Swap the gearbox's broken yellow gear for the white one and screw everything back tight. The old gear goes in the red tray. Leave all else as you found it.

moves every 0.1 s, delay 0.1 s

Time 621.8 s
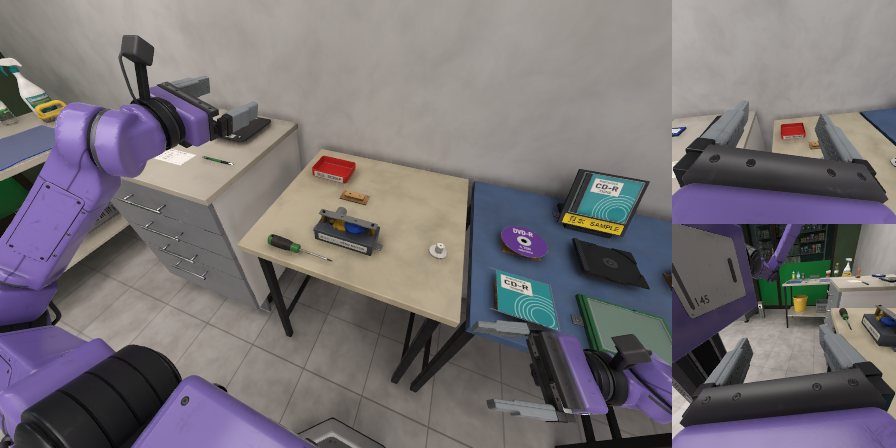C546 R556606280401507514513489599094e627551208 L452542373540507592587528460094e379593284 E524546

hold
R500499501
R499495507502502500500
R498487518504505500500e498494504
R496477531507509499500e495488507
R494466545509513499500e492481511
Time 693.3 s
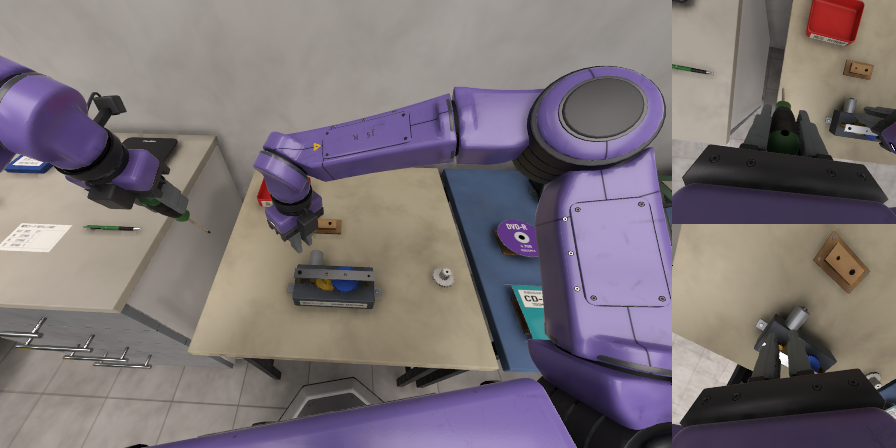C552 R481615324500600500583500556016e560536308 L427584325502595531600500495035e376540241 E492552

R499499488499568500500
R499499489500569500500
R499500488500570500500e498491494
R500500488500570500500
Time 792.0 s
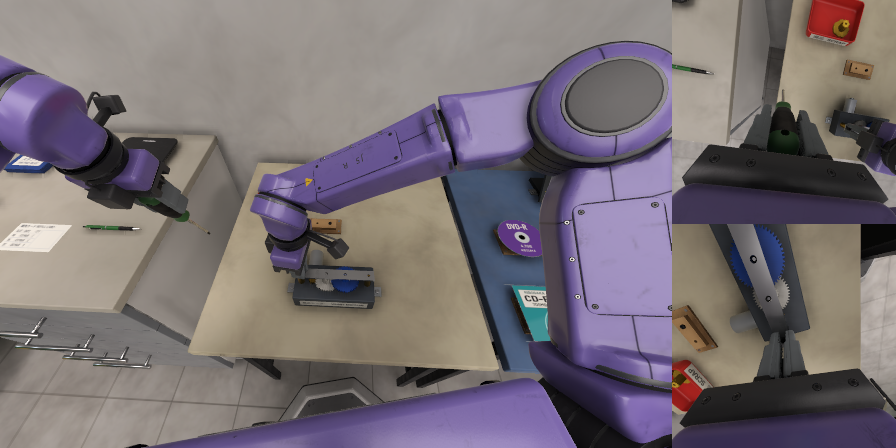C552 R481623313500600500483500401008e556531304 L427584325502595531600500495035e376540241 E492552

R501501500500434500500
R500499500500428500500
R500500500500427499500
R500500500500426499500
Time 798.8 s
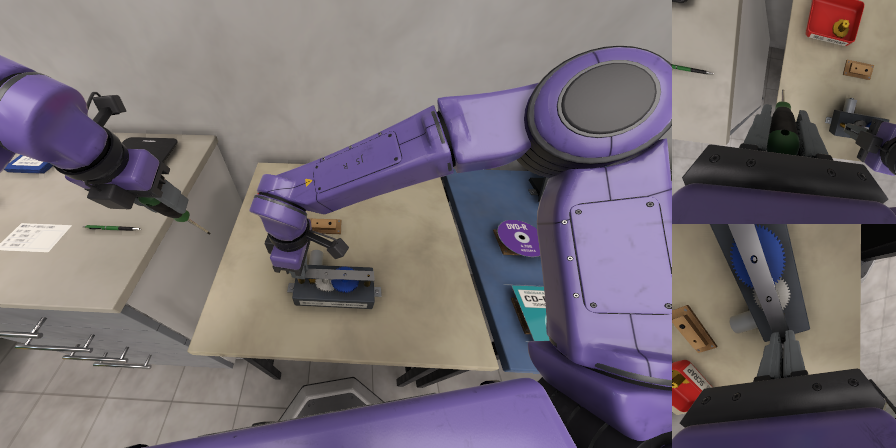C552 R481623313500600500483500401007e556532305 L427584325502595531600500495035e376540241 E492552

hold
hold
R500498500
R500493500
R501487502500494500500
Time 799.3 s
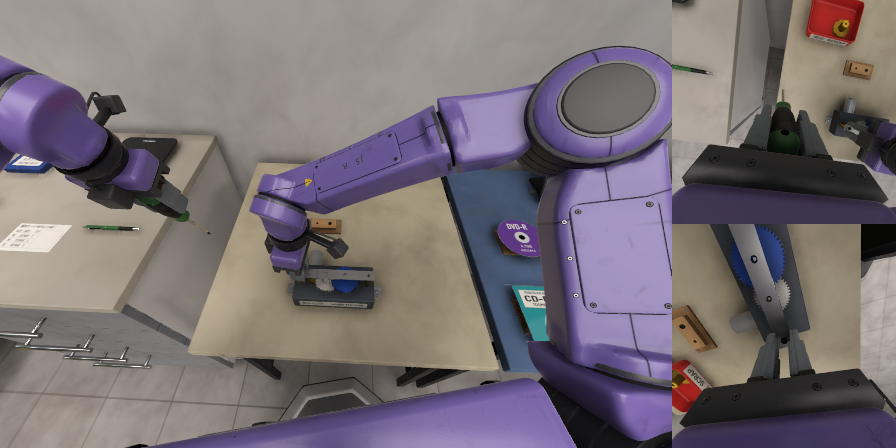C552 R481623313500600500483500401017e556532304 L427584325502595531600500495035e376540241 E492552

R504482509500482500500
R507483516500467500500
R509489524500452500500
R511496528500442500500
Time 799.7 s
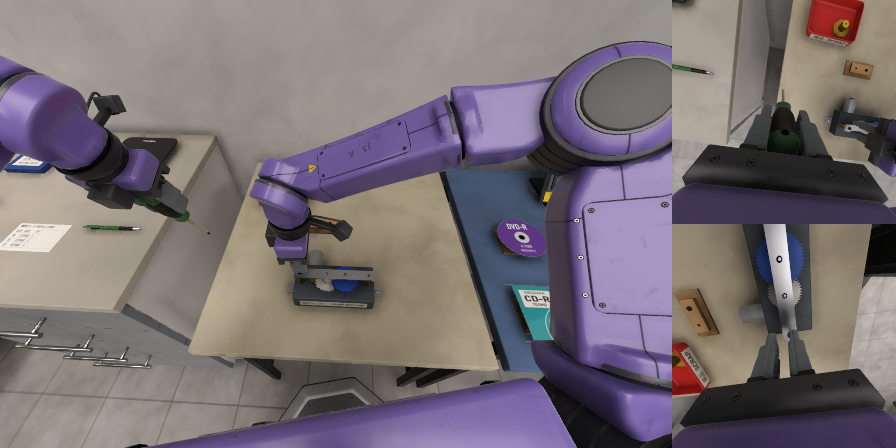C552 R482618316500600500505500400017e558531304 L427584325502595531600500495035e376540241 E492552

R511501531500436500500
R512504532500434500500
R512507532500434500500
R512509532500434500500
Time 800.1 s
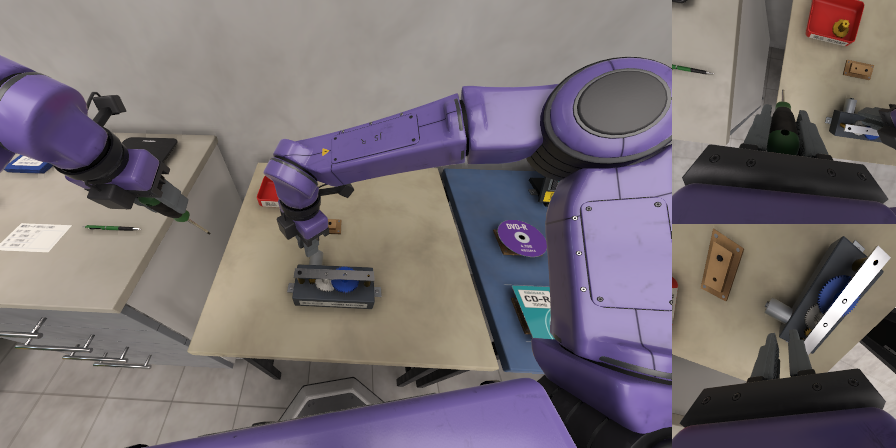C552 R485618326500600500569500427017e562534307 L427584325502595531600500495035e376540241 E492552

R512511532500434500500
R512512532501434500500
R512512532501433500500
R512512531501433500500
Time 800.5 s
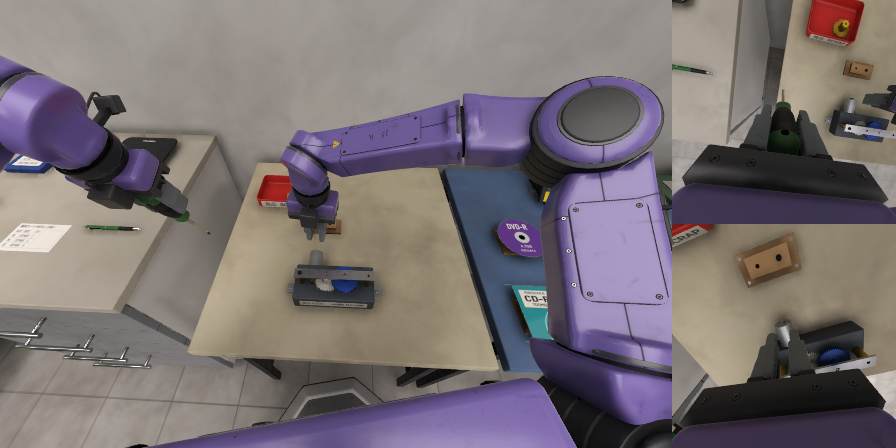C552 R490622338500600500600500502017e564540310 L427584325502595531600500495035e376540241 E492552

R511512531500433500500e500512506
R511512532500434500500e500513506
R511512532500434500500e499513506
R512512532500434500500e499514506
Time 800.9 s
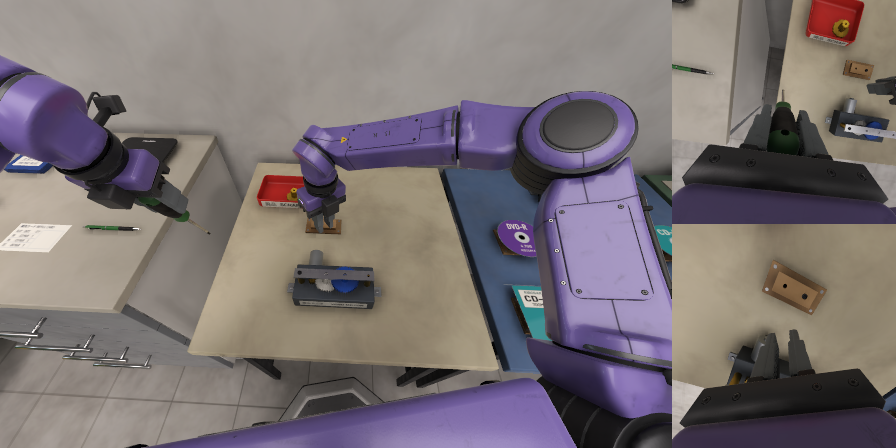C552 R493626348500600500572500569017e564545312 L427584325502595531600500495035e376540241 E492552

R512512531500434500500e499514506
R511514529500439500500e498514505
R509519523501451501500
R506521516501466501500
